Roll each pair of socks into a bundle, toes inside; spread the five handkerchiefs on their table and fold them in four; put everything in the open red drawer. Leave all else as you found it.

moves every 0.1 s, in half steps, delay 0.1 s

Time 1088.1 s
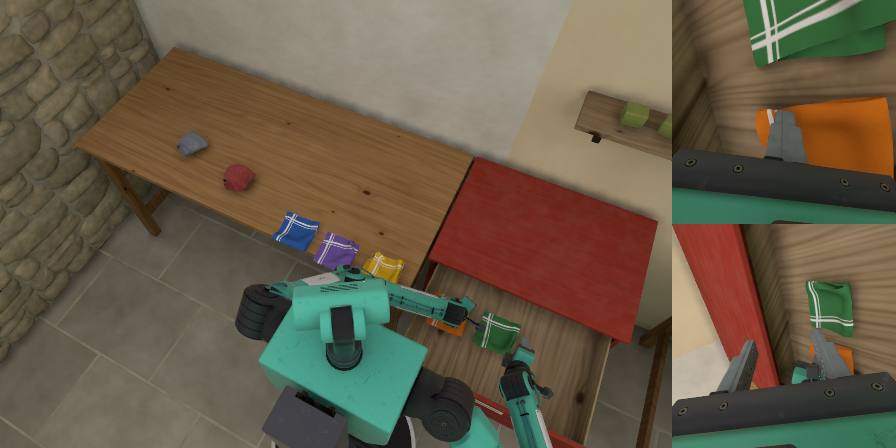C559 R632880366535564568471577443060e617833236 L606936417540585535436553444000e497862413

L475446486502494499509
L464448478503488496506
L458450474503484496500
L458450474504484498507e483504511
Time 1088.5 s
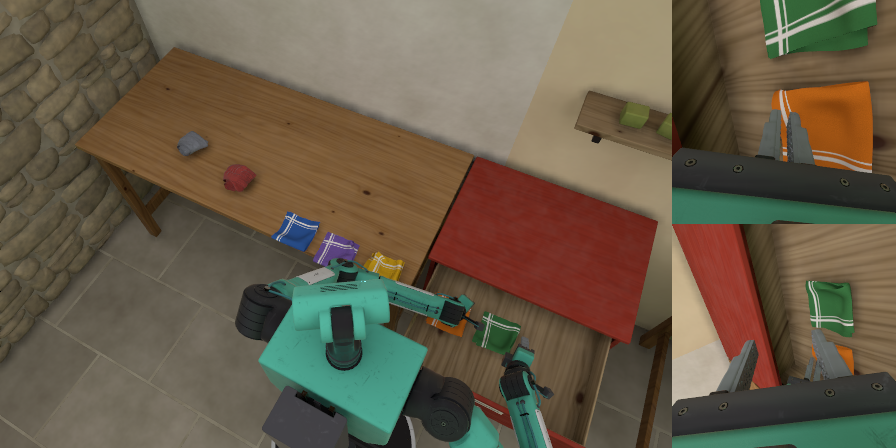C559 R632880366535564568471577443060e617833236 L602925414539584537439554442015e492862418

L459452476505484497500e485502510
L459452476504484495508
L456450475503484496500
L459454476504484498500
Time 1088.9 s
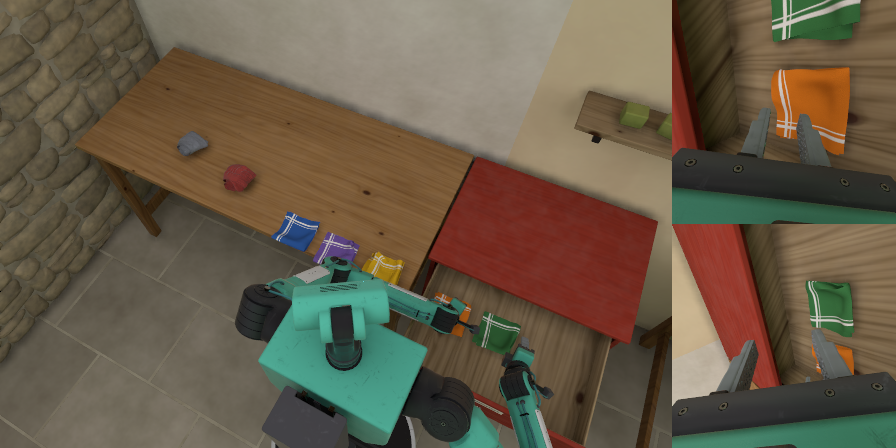C559 R632880366535564568471577443060e617833236 L593914408537582544448557437030e487863420

L474472484502490499500
hold
hold
hold
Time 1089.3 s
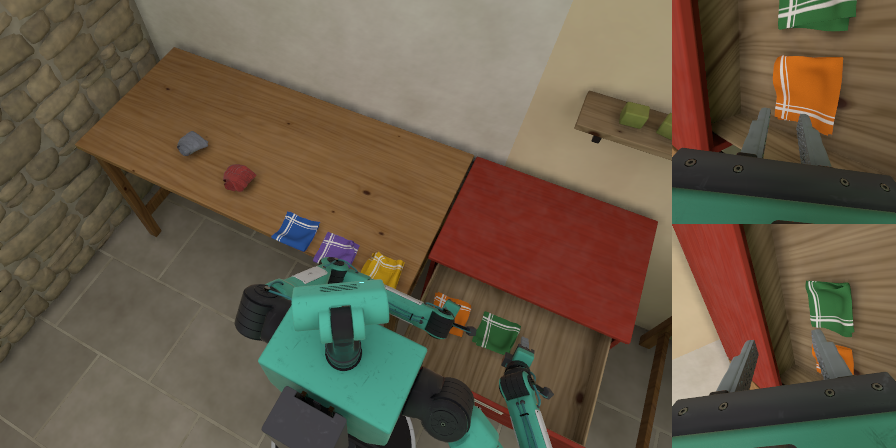C559 R632880366535564568471577443060e617833236 L587908405534581548453559434030e485864420

hold
hold
L496472497498498501503
L495444498496496502506
L491436500497494504500
